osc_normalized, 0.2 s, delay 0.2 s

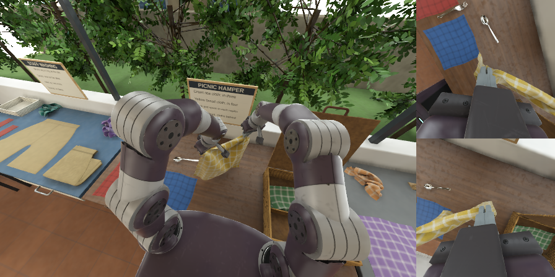R 568 -40 345, 30 18 -94, 50 -86 -1, 3. L 400 152 343, 20 30 -93, 84 -54 0, 2. Base. Head 15 48. Camera 20 21 882, 64 17 -75, 26 -97 0

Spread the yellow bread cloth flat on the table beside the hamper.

[-0.096, -0.101, -0.090, -0.056, 0.083, 0.038, 0.87, -0.098, -0.097, -0.090, -0.076, 0.056, -0.058, 1.00, 0.000, 0.000, 0.000, 0.000, 0.000]
